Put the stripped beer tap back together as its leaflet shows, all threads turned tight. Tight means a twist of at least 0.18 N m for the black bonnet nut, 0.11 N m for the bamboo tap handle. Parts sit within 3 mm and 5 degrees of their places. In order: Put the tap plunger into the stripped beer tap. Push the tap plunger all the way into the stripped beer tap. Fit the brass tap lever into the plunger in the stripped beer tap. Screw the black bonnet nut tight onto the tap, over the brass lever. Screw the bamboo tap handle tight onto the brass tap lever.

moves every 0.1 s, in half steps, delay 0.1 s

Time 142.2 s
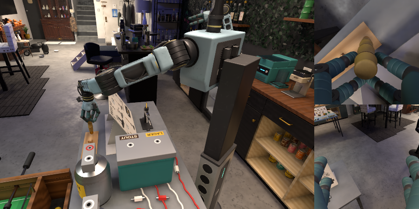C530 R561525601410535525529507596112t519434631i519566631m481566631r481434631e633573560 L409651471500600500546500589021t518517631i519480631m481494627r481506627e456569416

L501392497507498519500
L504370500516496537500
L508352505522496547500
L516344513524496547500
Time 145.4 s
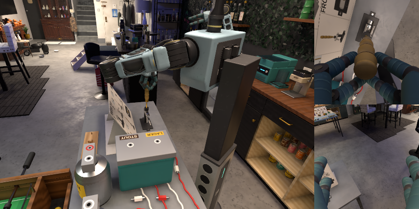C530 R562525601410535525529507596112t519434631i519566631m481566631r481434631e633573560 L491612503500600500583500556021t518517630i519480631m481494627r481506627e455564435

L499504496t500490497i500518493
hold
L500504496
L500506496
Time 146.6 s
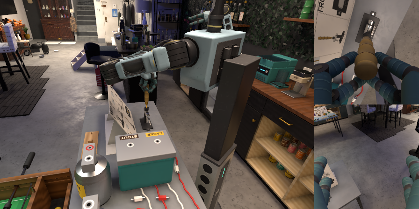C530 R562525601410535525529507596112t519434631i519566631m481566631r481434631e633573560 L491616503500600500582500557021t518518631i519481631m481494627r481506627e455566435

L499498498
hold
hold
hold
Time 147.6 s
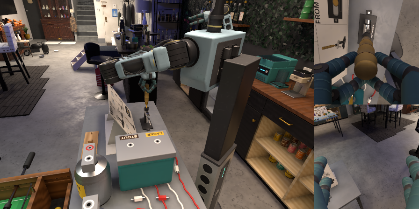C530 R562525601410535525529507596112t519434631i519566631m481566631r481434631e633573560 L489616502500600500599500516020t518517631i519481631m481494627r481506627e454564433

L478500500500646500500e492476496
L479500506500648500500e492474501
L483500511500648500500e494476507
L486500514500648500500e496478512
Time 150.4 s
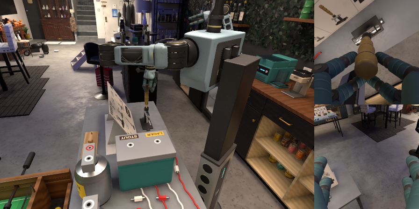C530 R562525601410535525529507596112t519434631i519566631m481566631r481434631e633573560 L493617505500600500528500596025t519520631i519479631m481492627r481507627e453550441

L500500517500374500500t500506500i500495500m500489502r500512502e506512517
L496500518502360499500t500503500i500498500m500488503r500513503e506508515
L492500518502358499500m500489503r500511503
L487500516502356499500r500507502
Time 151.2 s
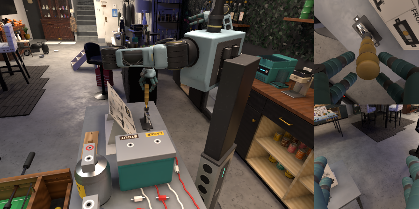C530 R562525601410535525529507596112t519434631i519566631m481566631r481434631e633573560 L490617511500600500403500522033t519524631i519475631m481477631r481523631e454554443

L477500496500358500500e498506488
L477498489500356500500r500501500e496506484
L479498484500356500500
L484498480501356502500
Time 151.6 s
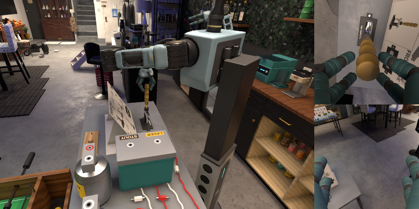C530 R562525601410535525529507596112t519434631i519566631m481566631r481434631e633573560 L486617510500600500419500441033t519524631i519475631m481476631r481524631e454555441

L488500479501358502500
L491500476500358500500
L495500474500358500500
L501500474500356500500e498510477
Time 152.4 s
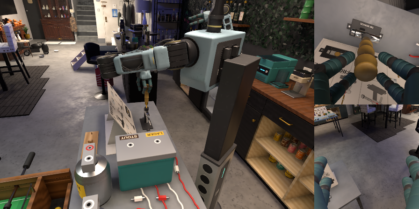C530 R562525601410535525529507596112t519434631i519566631m481566631r481434631e633573560 L485617503500600500569500427033t519524631i519475631m481476631r481524631e453561433

L520498486500358500500e504514499
L520500490500366500500t500495500i500506500m500505500r500495500
L515500494500404500500t500498500i500502499m500501500r500499500
L509502496500448500500t500495499i500509498m500508498r500492498
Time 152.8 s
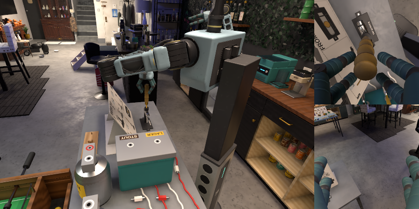C530 R562525601410535525529507596112t519434631i519566631m481566631r481434631e633573560 L488617502500600500600500496027t519521631i519478631m481479631r481522631e454563433

Lt500496500i500505500m500504500r500496500
Li500499501
Lt500502500m500502501r500498501
Lt500502500i500499500m500503501r500497501
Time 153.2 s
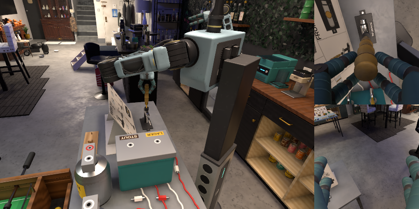C530 R562525601410535525529507596112t519434631i519566631m481566631r481434631e633573560 L489617502500600500600500504025t519519631i519478632m481483631r481518631e454564433

Lt500499500i500503499m500500501r500500501
Lt500493498i500512496m500507497r500493497
Lt500488496i500519493m500515493r500485493
Lt500487495i500523491m500518491r500482491
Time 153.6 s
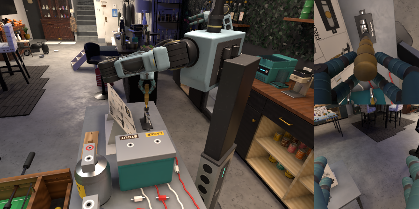C530 R561525601410535525529507596112t519434631i519566631m481566631r481434631e633573560 L489617502500600500600500504022t519518630i519480631m481490629r481511629e454564433

L500498496m500513494r500487494
Lt500487495
hold
L500500496
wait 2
L492498496500546500500
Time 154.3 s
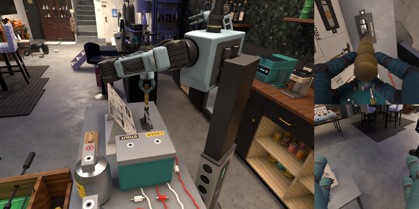C530 R562525601410535525529507596112t519434631i519566631m481566631r481434631e633573560 L489617502500600500600500504021t519517630i519480631m481494627r481506627e454564433

L484498497500594500500
L479498501500628500500
L479500506502638499500e495478504
L483500511502642499500e495476508
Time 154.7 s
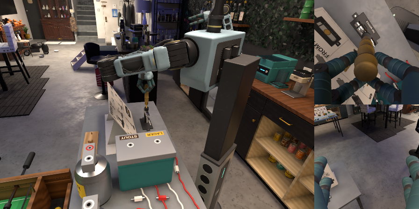C530 R562525601410535525529507596112t519434631i519566631m481566631r481434631e633573560 L486617502500600499583500444021t519517630i519480631m481494627r481506627e453561433

L486500514502642499500
L489498517500642500500
L494498519500642500500
L499498520500642500500
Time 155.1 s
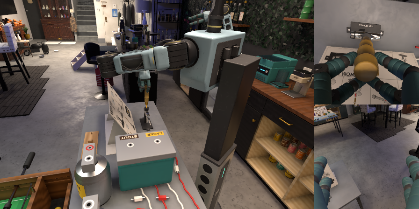C530 R561525601410535525529507596112t519434631i519566631m481566631r481434631e633573561 L483617505500600500514500401021t519517630i519480631m481494627r481506627e453558435

L505500519500642500500e503488525
L509498518502642499500e503486525
L515498516502644499500e503484525
L518500513500642500500e503486525
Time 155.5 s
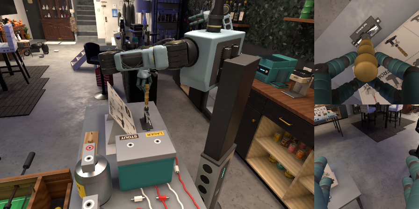C530 R561525601410535525529507596112t519434631i519566631m481566631r481434631e633573560 L484617509500600500435500424021t519517630i519480631m481494627r481506627e453556439

L522500509500642500500e504490522
L525498503500642500500e503490520
L525498499500642500500e500488513
L526498495502642499500e503490514
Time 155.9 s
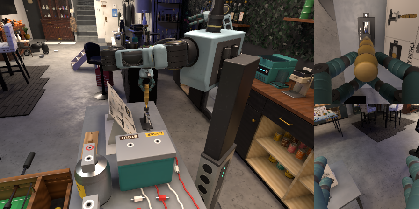C530 R561525601410535525529507596112t519434631i519566631m481566631r481434631e633573560 L488617511500600500400500498020t519518630i519481631m481494627r481506627e454554443

L526500488500642500500e500490506
L522500483500642500500e499488503
L520498480500642500500
L517498477500642500500
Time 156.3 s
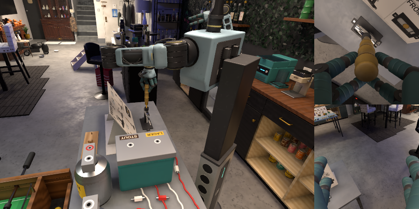C530 R562525601410535525529507596112t519434631i519566631m481566631r481434631e633573560 L492618510500600500432500574020t519518630i519481631m481494627r481506627e454552443

L512500474500642500500
L507500472500642500500
L503500473500634500500
L500498478499594498500
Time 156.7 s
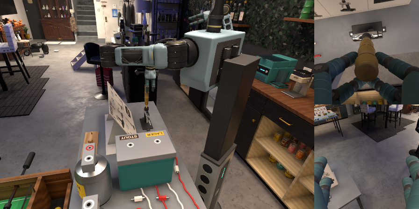C530 R562525601410535525529507596112t519434631i519566631m481566631r481434631e633573560 L493618506500600500509500600020t519518630i519481631m481494627r481506627e453551441

L500498487499550498500t500490497i500516494m500506497r500494497
Lt500497499i500505498m500502499r500498499
L500496496500496500500t500501500i500499500m500499500r500501500e501494504
L501496504500452500500t500503500i500497500m500497500r500503500e501494508
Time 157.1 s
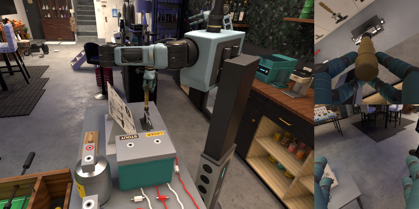C530 R561525601410535525529507596112t519434631i519566631m481566631r481434631e633573560 L493617505500600500530500595023t519519630i519480631m481493627r481507627e453550440

L502498510500406500500t500504500i500496500m500496500r500504500
L500498517500374500500
L494498519500360500500i500499500
L490500519500358500500m500493502r500507502
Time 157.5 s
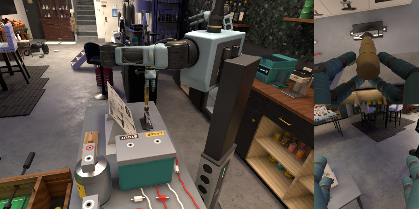C530 R562525601410535525529507596112t519434631i519566631m481566631r481434631e633573561 L493617508500600500468500595030t519523630i519477631m481490627r481511627e453551442

L487500516500356500500i500499500m500490503r500510503
L483500511501356502500m500490503r500510503e505510507
L479500506500356500500m500492502r500508502e503508501
L477500502500356500500t500500501e500508496
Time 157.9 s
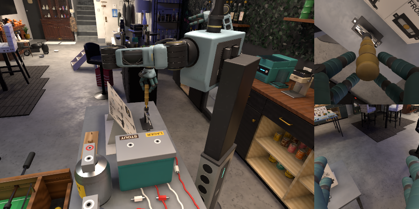C530 R562525601410535525529507596112t519434631i519566631m481566631r481434631e633573560 L490617510500600500407500538031t519523630i519476631m481480630r481521630e454553443

L476500498500356500500t500501501m500496501r500503501e499510492
L478500493500356500500r500502501e498508488
L479498489500356500500
L482498486500356500500
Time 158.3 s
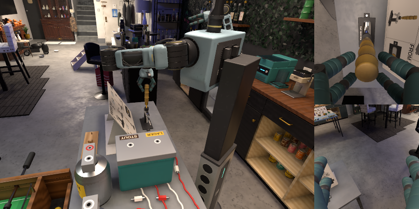C530 R562525601410535525529507596112t519434631i519566631m481566631r481434631e633573560 L486617510500600500411500455032t519524631i519476631m481476631r481524631e454555441

L484498480500358500500
L489500476500358500500
L493500475500356500500
L496500474500356500500e499510479
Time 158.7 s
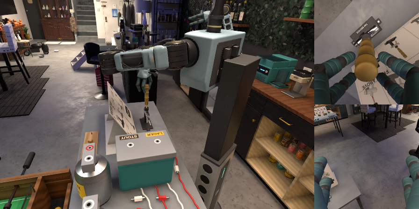C530 R562525601410535525529507596112t519434631i519566631m481566631r481434631e633573560 L484617507500600500475500403032t519524631i519476631m481476631r481524631e453558437

L501500474500356500500e499508481
L506500476500356500500
L512500476500356500500
L516500479500356500500
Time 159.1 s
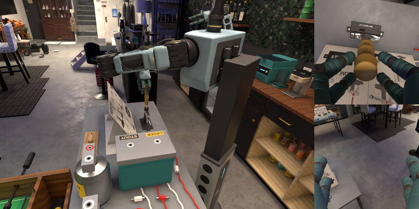C530 R562525601410535525529507596112t519434631i519566631m481566631r481434631e633573560 L484617504500600500557500418032t519524631i519476631m481476631r481524631e453560433

L519498482500356500500
L521498488500356500500e504516500
L521498492500364500500t500495500i500505500m500505500r500495500e504512505
L515502494500404500500i500510500m500510500e504510505
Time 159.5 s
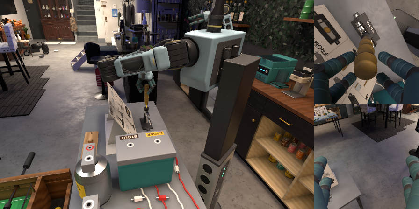C530 R562525601410535525529507596112t519434631i519566631m481566631r481434631e633573560 L488617502500600500599500488030t519523631i519477631m481477631r481523631e454563433

L509502496500450500500t500495500i500506500m500505500r500495500
L503502497t500495500i500499500m500505500r500495500
L501500497500496500500t500499500m500503500r500495500
Lt500497499i500507498m500504499r500496499
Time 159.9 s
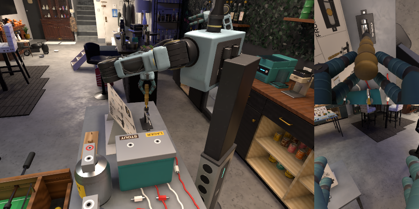C530 R562525601410535525529507596112t519434631i519566631m481566631r481434631e633573560 L489617501500600500599500510024t519519632i519478631m481484631r481517631e454564433

Lt500492497i500516495m500511496r500490496
Lt500487495i500523492m500517492r500484492
Lt500486494i500523490m500516492r500484492
L497500497500526500500t500485495i500524491m500511495
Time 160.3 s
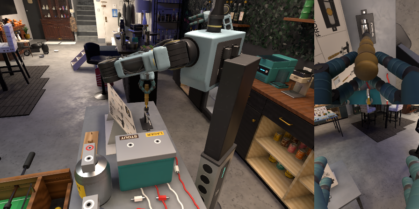C530 R561525601410535525529507596112t519434631i519566631m481566631r481434631e633573560 L489618501500600500599500510020t519518631i519481631m481495627r481507627e454564433

L489500498500572500500r500490496
L483500500500612500500t500485495i500523491
L480500503500634500500
L480500510500642500500e493476505
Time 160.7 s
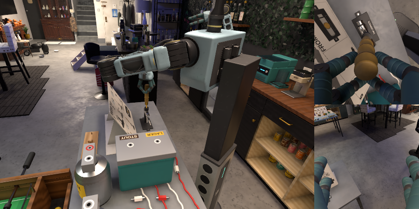C530 R561524601410535525529507596112t519434631i519566631m481566631r481434631e633573560 L486618502500600500591500458020t519517631i519481631m481495627r481506627e454562433

L483500513500644500500
L489500517500644500500t500486495i500522491m500508496r500492496
L493500520500644500500
L497500520500646500500
